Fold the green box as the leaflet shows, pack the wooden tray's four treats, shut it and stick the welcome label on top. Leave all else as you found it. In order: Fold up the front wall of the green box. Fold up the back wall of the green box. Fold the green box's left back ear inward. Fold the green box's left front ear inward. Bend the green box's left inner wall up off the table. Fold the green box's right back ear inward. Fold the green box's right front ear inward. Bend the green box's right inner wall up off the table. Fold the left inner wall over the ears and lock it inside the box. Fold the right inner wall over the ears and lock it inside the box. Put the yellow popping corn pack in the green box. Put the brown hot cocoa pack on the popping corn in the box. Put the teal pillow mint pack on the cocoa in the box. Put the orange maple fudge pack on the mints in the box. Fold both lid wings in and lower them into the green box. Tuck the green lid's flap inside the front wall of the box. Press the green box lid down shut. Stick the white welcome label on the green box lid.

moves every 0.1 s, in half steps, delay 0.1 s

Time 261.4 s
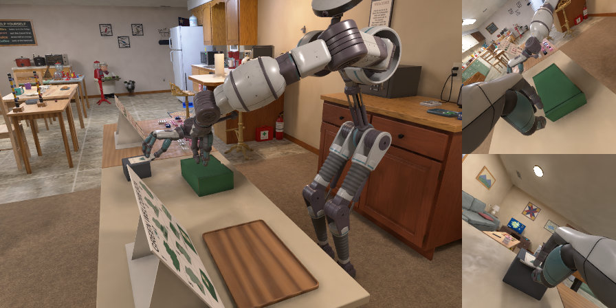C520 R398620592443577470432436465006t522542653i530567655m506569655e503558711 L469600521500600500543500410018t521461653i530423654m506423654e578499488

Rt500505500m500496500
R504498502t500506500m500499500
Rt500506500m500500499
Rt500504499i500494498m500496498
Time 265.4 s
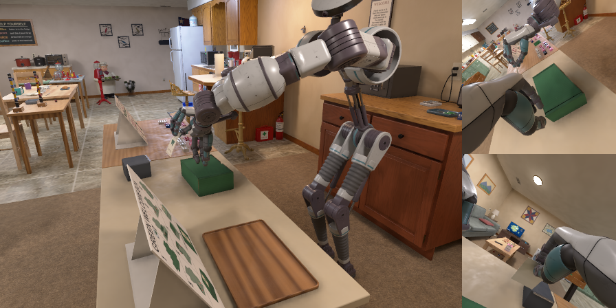C520 R442589573442576472431435467000t522550652i529565655m506565655e498546711 L469600521500600500543500410018t521461653i530423654m506423654e578499488

R608500463500502498500e499522460
R590524469e503532460
R566548477e506540466
R536544488e506530480
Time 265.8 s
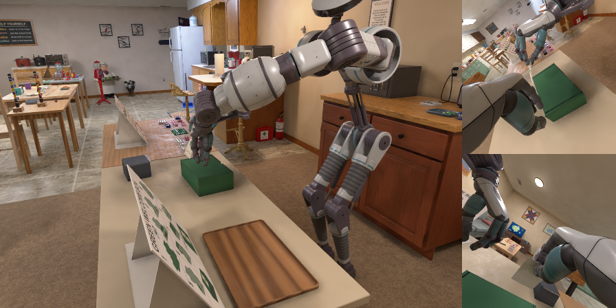C520 R461591566442577472431436467000t522550652i529565655m506565655e498552704 L469600521500600500543500410018t521461653i530423654m506423654e578499488

hold
hold
hold
hold
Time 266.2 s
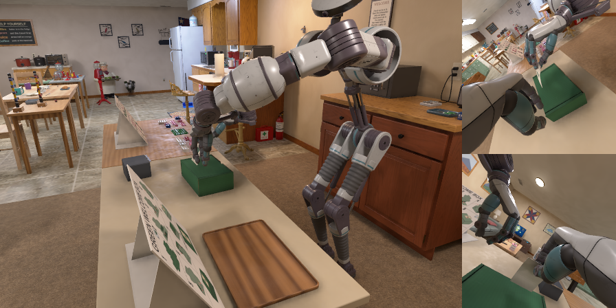C520 R464595565442577472431436467000t522550652i529565655m506565655e499553703 L469600521500600500543500410018t521461653i530423654m506423654e578499488

hold
R500510502498504500500t501513495 L490504520
R500518504494508498500 L481506544
R502528504 L475510558
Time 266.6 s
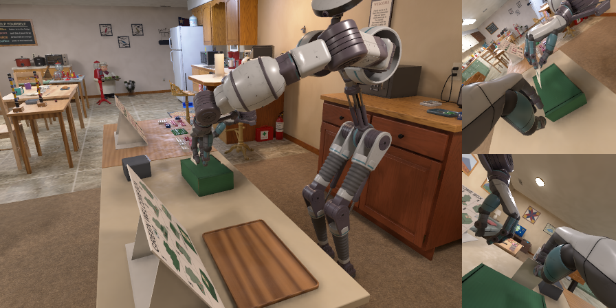C520 R465596565442577473430436469000t522550652i529565655m506565655e499555702 L468600523500600500543500410018t521461653i530423654m506423654e576500489

R500528504 L473508556
R508532504e504512500 L475510556
R514528506 L477508556
R518526506t500516495 L477510556
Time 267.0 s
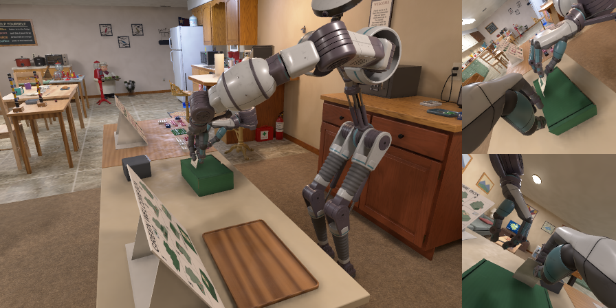C520 R465602566442577472429436471000t522548653i529564654m506565654e501558702 L464602535500600500543500410018t521461653i530422654m506423654e570500494

R518526508i500489496m500495497 L475508554
R516528508 L475508556
R514528508e506512502 L475508556
R514528506e506510502 L475508556
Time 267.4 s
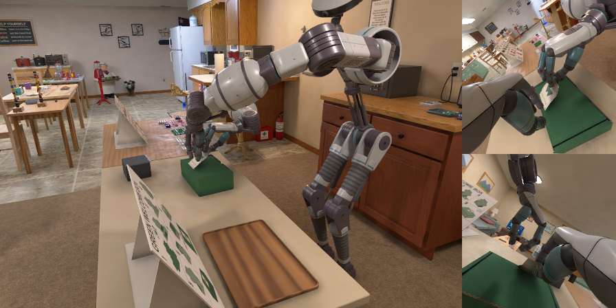C520 R469607568442576472429436471000t522549653i530564655m506565654e502562703 L459604546500600500543500410018t521461653i530422654m506423654e564501500

R514530506e506512502 L477510554
R514530506e508514502 L475508554
R512528506 L481514554
R508516504 L505534544
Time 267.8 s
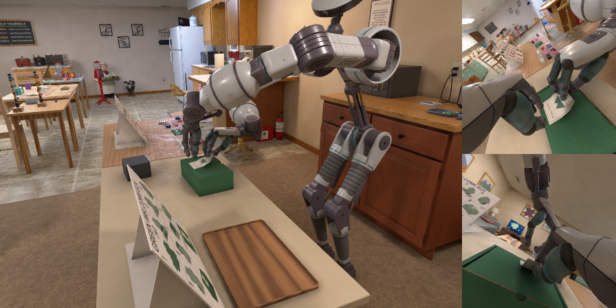C520 R472613569442577472429436471000t522549653i530563655m506565654e504564704 L454606557500600500543500410018t521461653i530422654m506423654e558502506

R504508502 L532560532
L532558514
L516536502
L502524500
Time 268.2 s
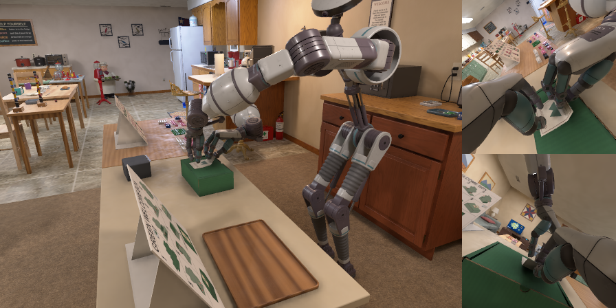C520 R472614569442576472429436471000t521549653i530564655m506565654e504565704 L458615563500600500543500410018t521461653i530422654m506423654e558506506

Rt501511496i499492497m500496498 L500524502
R500500500t500504499i500497499m500499499 L500516502
R500498500t500499500i500501500m500501500
R500496500 L500510498t500497500i500501500m500501500
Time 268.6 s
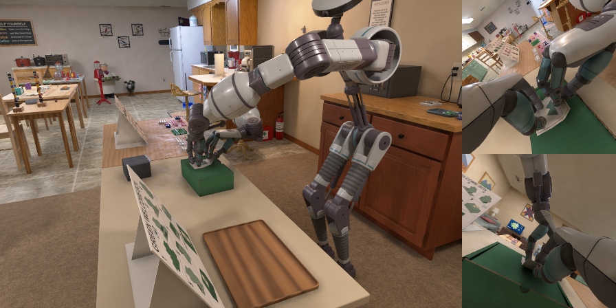C520 R472614570442576472429436471000t521548653i530564655m506565654e504565704 L458618563500600500543500410018t522462653i530424654m506423654e558507506

R500496500t500499500i500501500m500501500 L500510498t501493498i500503499m500502499
R500496500t500499500i500501500m500501500 Lt501491498i500505499m500503499
R500496500t500497500i500503500m500503500 Lt500493498
R498494500t500493500i500508500m500508500 Li500502500
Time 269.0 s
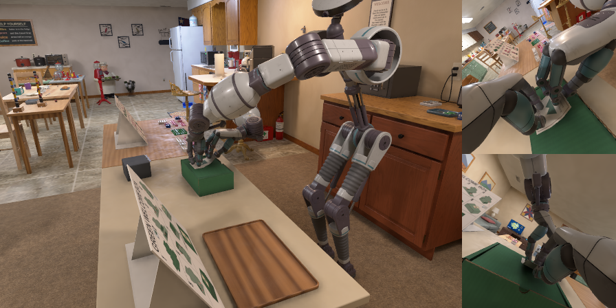C520 R473613570442576472429436471000t521546653i530566655m506567654e504565704 L458618562500600500543500410010t522456651i529427653m506425653e558507506

R498494500t500488499i500513500m500511500 Lt500499500m500499500
R500494500t500485499i500512500m500511500 Lt500501501i500498501
R504494500t499487499i500507500 Lt500503501i500497501m500498501
R508494502t499490500 Li500496501
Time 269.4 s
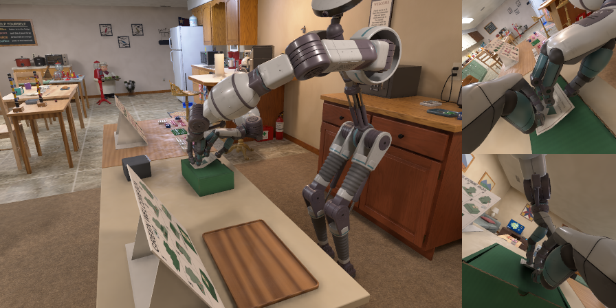C520 R472613570442576472429436471024t522534652i530579655m506579654e504564704 L458618563500600500543500410006t523454651i530429653m506425653e558508506

R512496506 Lt498505501
R514500508t499497501 Li500496501m500498501
R514500508t500500501 Lt499504501
R514500506t500503500e498498504
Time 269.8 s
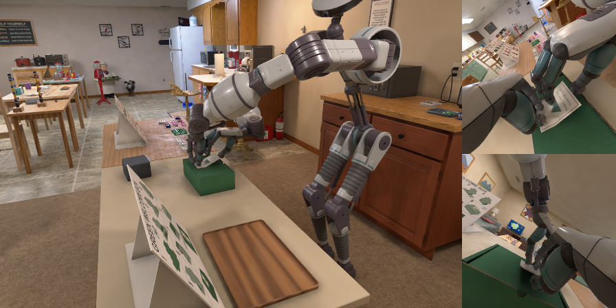C520 R475612571442576472429436471033t521527653i530580655m506581654e504565705 L458618563500600500543500410011t522457652i530426654m506424654e558508506

R512500506t500507500e498496502
R512502506t500507500 Lt499502501
R512502506t500506500 Lt499501501i500499501
R512502506
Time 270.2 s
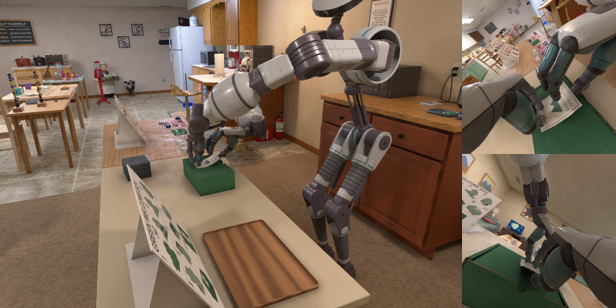C520 R477612572442576472429436471026t521534653i530580655m506581654e505565706 L458618563500600500543500410012t522457652i530426654m506424654e558507506

R510500504
R506500502 Lt499502500i500498500
hold
R498502500 Lt499503500
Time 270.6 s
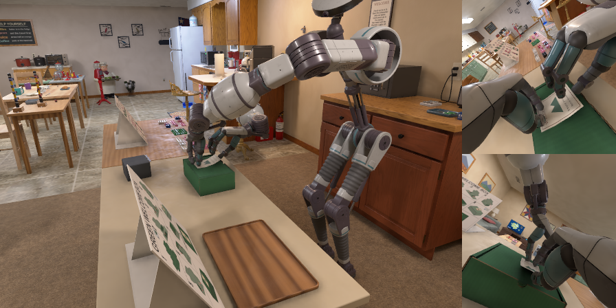C520 R480612573442576472429436471024t521536653i530580655m506581654e505565706 L458618563500600500543500410012t522457652i530426654m506424654e558507506

Lt499503501
Lt500501501
Lt500499500i500500501m500501500
R504502502
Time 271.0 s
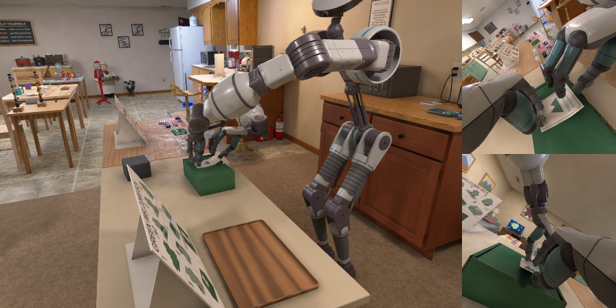C520 R480612573442576472429436471024t521536653i530580655m506581654e505565706 L458618563500600500543500410012t522457652i530425654m506424654e558507506

R530504518502500498500e504502510 Lt500501500m500500501
R558510535506500498500e508506522 L502510498i500498500m500499500
R569522543506498498500e514512524 L508506502498504500500t499502501
R563538539506498498500e518522522 L512502504498506500500t499503501
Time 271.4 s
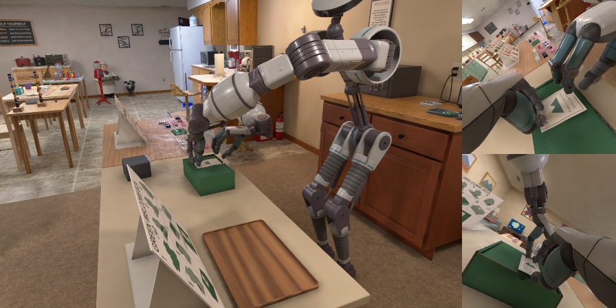C520 R487613577443578474429437470024t521536653i530580655m506581654e507567710 L458618563500600501543501410011t522457652i530426654m506424654e558507506

R542562527e520530512 L502496500
R518576510e518532498 L488494494500502500500
R494564496 L484500494t500503501i500498501m500499501
R480538490 L494510498
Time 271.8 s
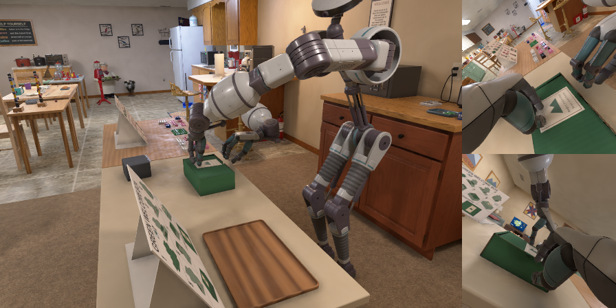C520 R495626582443578475428438468024t521536653i530580655m506581654e510572711 L458617563500600500540500409015t521459653i530424654m506423654e558508506

R482514494 L510512504
R494506498500500498500 L524510510t500501500
R498502500 L534510514t502501500
Rm500501501 L534510514
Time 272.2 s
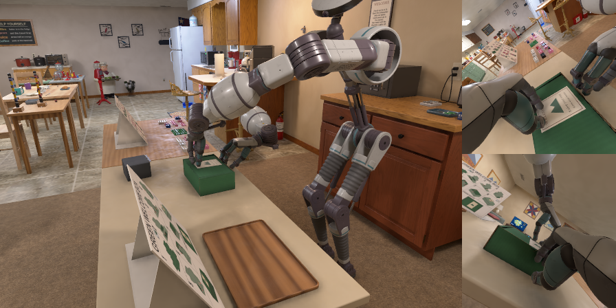C520 R492628581443579475428438468023t521536653i530580655m506580654e510573710 L460618564500600500541500409017t520461653i529423655m506423655e559506505

L532510512i501499500e510482490
L532510512
L534508514t502501501
Rm500502501 L536508514
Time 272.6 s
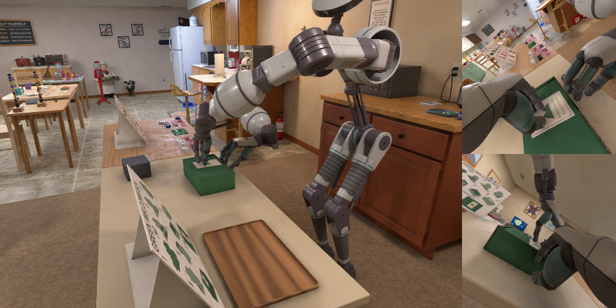C520 R492628581444579475428438468023t521536653i530580655m506580654e510573710 L466618567499600500541500409017t520461653i530423655m506423655e561502503

L534510514
L534510514t503501500
L534510514
R500500500 L532504512t504502500i499500500
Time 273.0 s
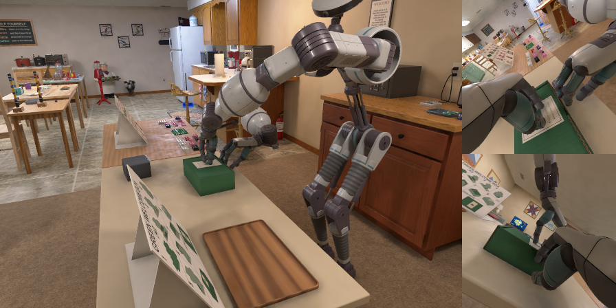C520 R492628581444579475428438468023t521536653i530580655m506580655e510573710 L473618569499600499541500409018t521461653i530423655m506423655e562499502

R516494508 L522482508
R530486514m499502500e502498508 L510458502
R526488512m500500499 L502458500t499500500
R512494504 Lt498499500
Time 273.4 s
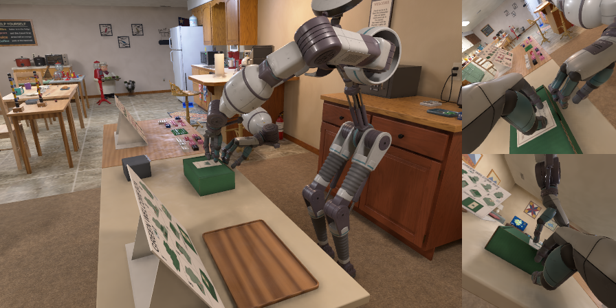C520 R496626582444579475428438468024t521536653i530580655m505581655e510573712 L476613571499600500541500409020t524463653i529422655m506423655e565493500

Rm500499500 Lt498499500
hold
hold
R500474524 L522482470
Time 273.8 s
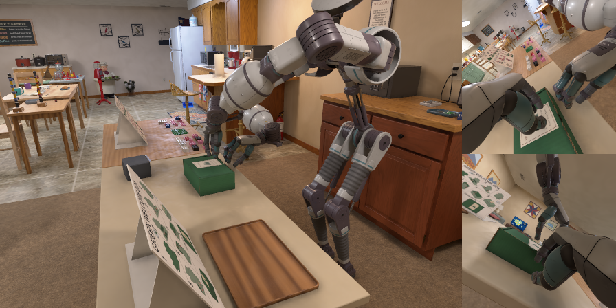C520 R496626583444579475428439468024t521536653i530580655m506580655e510573711 L476612571500600500541500409019t522462653i529422655m506423655e565494500

R501446550e497466550 L545466441
R501428562e497452566 L557452421
R503432560e499452564 L559456423e583492437
R499434560e503454564 L557458423e587500437
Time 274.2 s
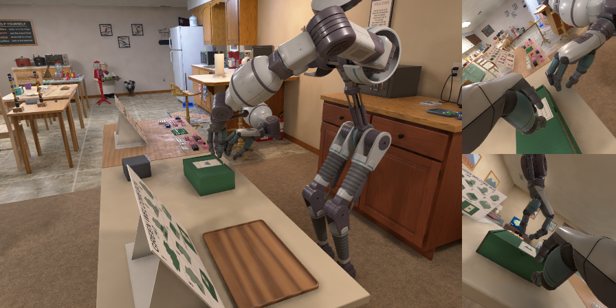C520 R497616592444579475428438468024t521536653i530580655m506580655e510565723 L485605559499600500541500409019t522462653i529422655m506423655e578489490

R497436560e505454566 L555462421e591512437
R497432560e509452566 L553458423e589504447
R499438558e511454562 L553460429e585508455
R501460538e507468538 L535472454e554504473
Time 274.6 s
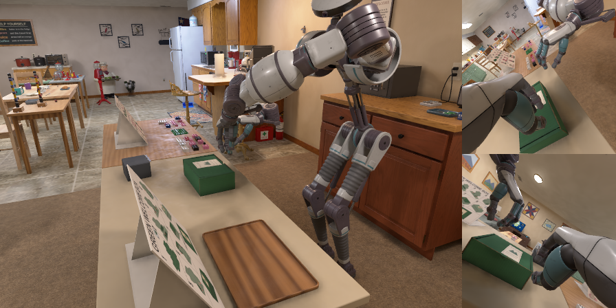C520 R496602604444579475428439468024t521536653i530580655m506580655e512555737 L495597543499600500541500409019t522462653i529422655m506423655e596490478

R500486514e502488514 L514490482
hold
hold
hold
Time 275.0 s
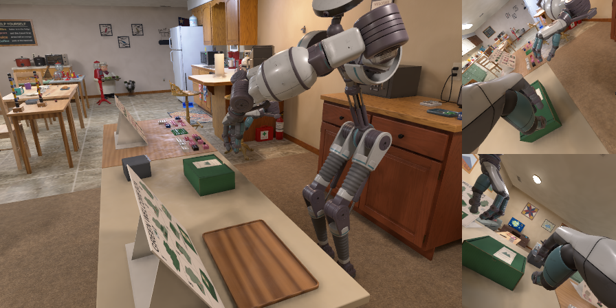C520 R497599607444579475428439468024t521536653i530580655m506580655e512553739 L498595539500600500540500409019t522462653i529422655m506423655e599491477

hold
hold
R502498502 L504498500
L502498500
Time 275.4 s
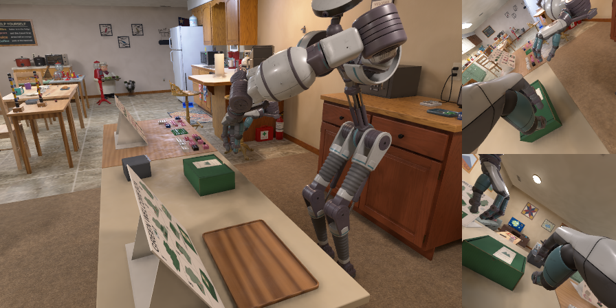C520 R497599607444579475428439468024t521536653i530580655m506580655e512553739 L499594540500600500540500409019t522462653i529422655m506423655e599490477

hold
R502500500
hold
hold
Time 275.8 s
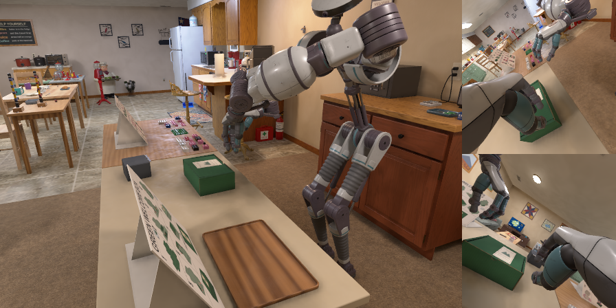C520 R497599607444579475428439468024t521536653i530580655m506580655e512553739 L499594540500600500540500409019t522462653i529422655m506423655e599490476

hold
hold
hold
hold
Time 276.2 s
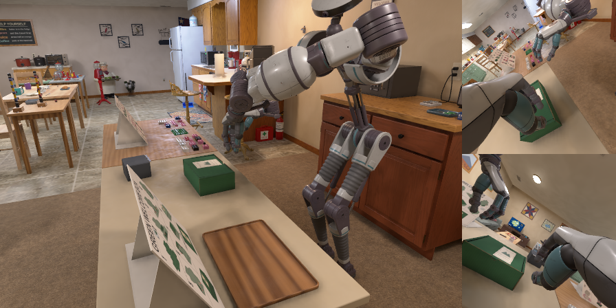C520 R497599607444579475428439468024t521536653i530580655m506580655e512553739 L499594540500600500540500409019t522462653i529422655m506423655e599490476

hold
hold
hold
hold
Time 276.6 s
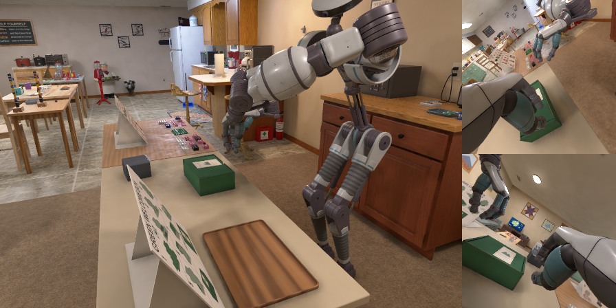C520 R497599607444579475428439468024t521536653i530580655m506580655e512553739 L499594540500600500540500409019t522462653i529422655m506423655e599490476

done
